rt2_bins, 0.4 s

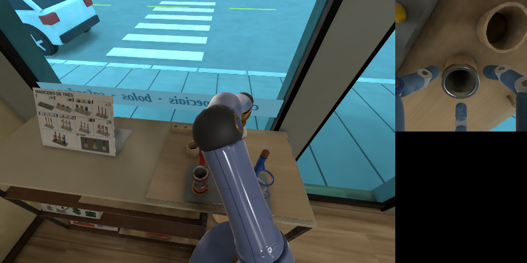R 536 61 87, 0 0 -100, 99 14 0, 69, tips 0 -43 146, 37 21 147, -37 21 146. Base. Camera 21 161 698, 69 9 -72, 12 -99 0

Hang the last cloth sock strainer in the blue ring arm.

0 128 128 122 128 128 128 132 128 128 128 127 128 128 129 128 128 128 128 128
